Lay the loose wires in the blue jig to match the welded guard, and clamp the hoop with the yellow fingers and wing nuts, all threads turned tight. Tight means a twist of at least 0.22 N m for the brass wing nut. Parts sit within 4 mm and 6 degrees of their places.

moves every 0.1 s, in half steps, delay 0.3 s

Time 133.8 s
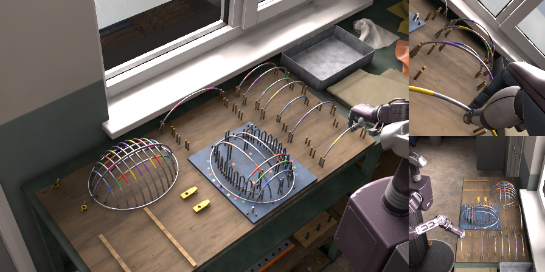C547 R626787528490598515448481583000t512534605i513547606m506537556r492534550l482533546e708743484

R498476499
hold
hold
hold
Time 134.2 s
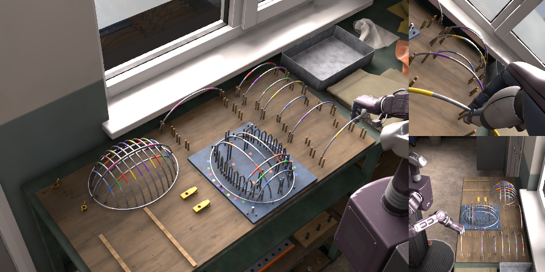C547 R626779527490598515448481583000t512534605i513547606m506537556r492534550l482533546e708741483

R498480499
R497456497
R493426496
R484408494e483454504
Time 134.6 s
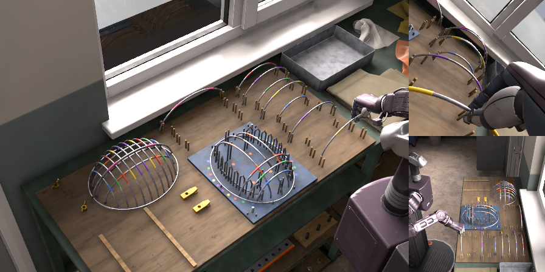C547 R626778528490598515448481583000t512534605i513547606m506537556r492534550l482533546e708740483

R451412480498500499500
R417436465497500497500
R389466455
R379486452497500497500
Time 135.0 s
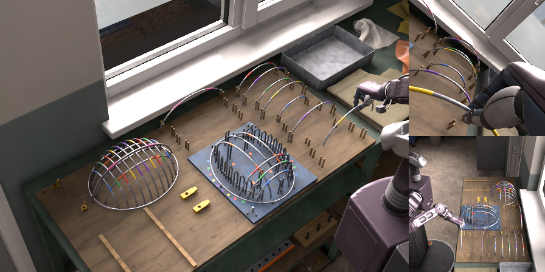C547 R622762526490598515448482583000t512534605i513547606m506537556r492534550l482533546e704732485

R377498451497498497500e383432541
R376500449496498499500e375432529
R376500449496498499500e370428510
R377498451e368438500
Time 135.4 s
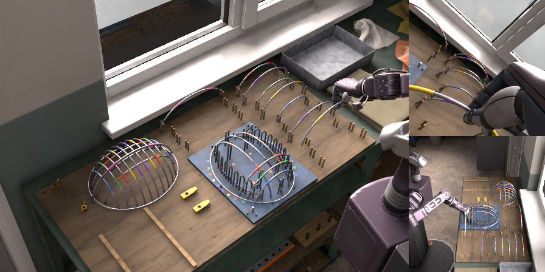C547 R599757517492599513447485584000t512534605i513547606m506537556r492534550l482533546e684717495

R379498449497498497500e366456496
R379502449e369474495
R385522451497498497500e373492494
R396544456e383510494
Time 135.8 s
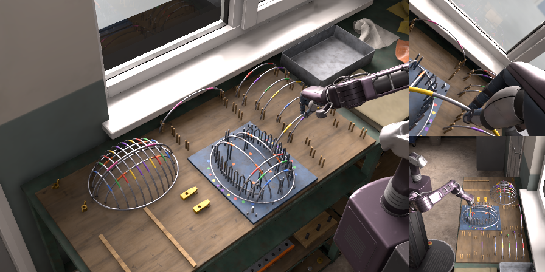C547 R575757507494599510446488584000t512534605i513547606m506537556r492534550l482533546e657704496

R432570470e414528504
R466586485499500502500e444538514
R491580495e469536519
R500558500e483528514
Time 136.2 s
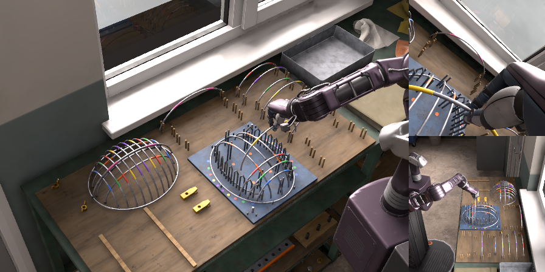C547 R555766499495600509446490583000t512534605i513547606m506537556r492534550l482533546e633705495

R501530498
hold
Rt502508497r500501499l500501499
hold
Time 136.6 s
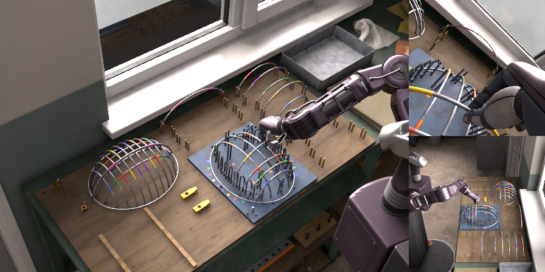C547 R554778499495600508446491583000t512534605i513547606m506537556r492534550l482533546e628711498

hold
hold
hold
R501498498
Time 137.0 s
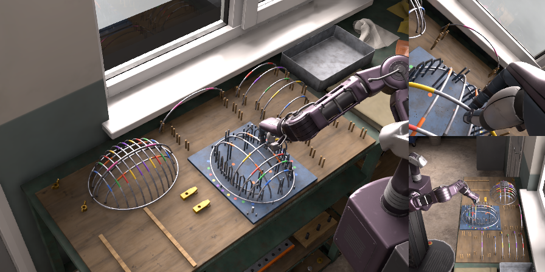C547 R554778499495600508446490583000t513534605i513547606m506537556r492535549l482534545e628711498

hold
hold
hold
R506506502500494500500
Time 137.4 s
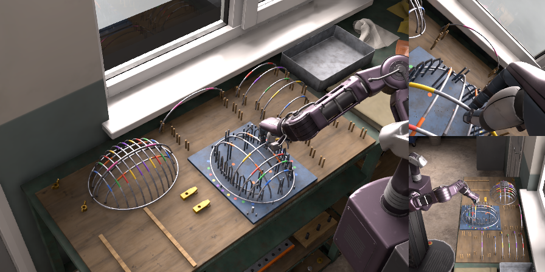C547 R554778499495600508446490583000t513534605i513547606m506537556r492535549l482534545e629711498

R512514507500488500500
R511522506500490500500
R504528501
R500530497
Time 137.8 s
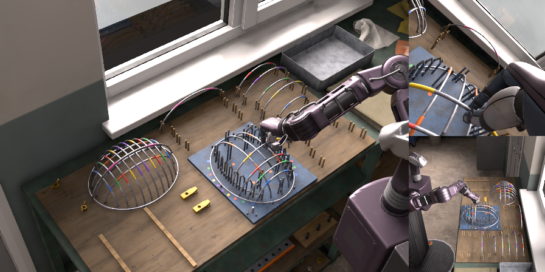C547 R555779499494600508442490581000t513534605i513547606m506537556r492535549l482534545e631712499

R498530496
R500524497
R501520498
R500514500
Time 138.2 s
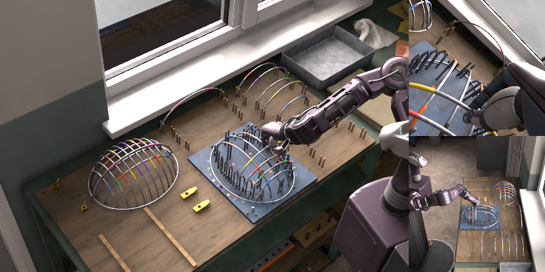C547 R556785500494600508441490580000t513534605i513547606m506537556r492535549l482534545e630716501

R498508499
R498504499
hold
hold
